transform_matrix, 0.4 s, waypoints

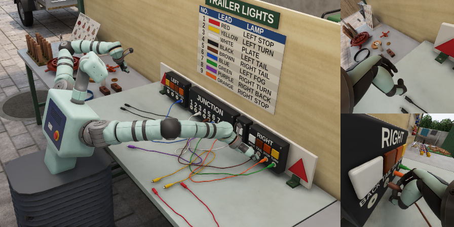R 733 -569 843, 57 -3 -82, 0 -100 3, 2, tips 16 29 90, 16 48 91, 5 38 52. L 539 312 992, 33 -30 -90, -16 -95 26, 12, tips 15 -22 90, 14 -57 91, 5 -37 62. Base. Camera -384 -1573 1918, 47 73 -50, 84 -54 0
right matrix: 0.820 0.003 0.573 0.733 0.022 -0.999 -0.027 -0.569 0.572 0.035 -0.819 0.843; gripper: 0.002; thumb: 0.016 0.029 0.090; index: 0.016 0.048 0.091; middle: 0.005 0.038 0.052
left matrix: 0.931 -0.161 0.328 0.539 -0.060 -0.953 -0.298 0.312 0.360 0.258 -0.897 0.992; gripper: 0.012; thumb: 0.015 -0.022 0.090; index: 0.014 -0.057 0.091; middle: 0.005 -0.037 0.062
base: 0.000 0.000 0.000

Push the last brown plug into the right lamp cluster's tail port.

right matrix: 0.820 0.004 0.572 0.735 0.024 -0.999 -0.027 -0.568 0.572 0.035 -0.820 0.845; gripper: 0.000; thumb: 0.019 0.047 0.080; index: 0.019 0.032 0.080; middle: 0.005 0.037 0.053
left matrix: 0.928 -0.160 0.337 0.540 -0.056 -0.953 -0.299 0.312 0.369 0.259 -0.893 0.992; index: 0.014 -0.056 0.091; middle: 0.005 -0.037 0.063
